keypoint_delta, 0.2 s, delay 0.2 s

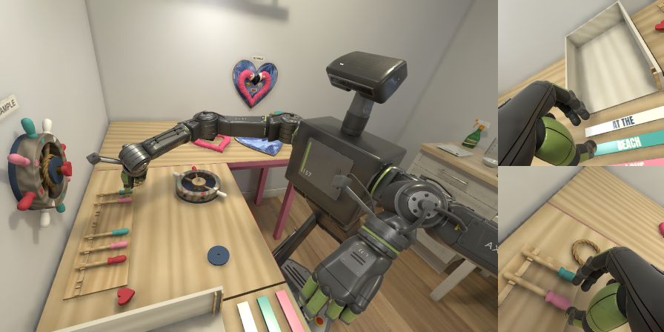R -352 543 628, -16 99 -6, -34 0 94, 29, tips 15 25 124, 24 69 125, 6 69 126, -10 40 66, -21 39 59. L 180 378 206, 0 100 0, 81 0 58, 28, tips 15 -25 124, 23 -69 125, 6 -68 125, -10 -40 66, -21 -39 60. Base. Camera 609, 8 52 85, 99 -15 0

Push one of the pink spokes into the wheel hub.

R495512498497499505500499496t500500500m500500500l501500499 L500500500504500502496500497t500500500i500500500r500500500l500500500 B500500500
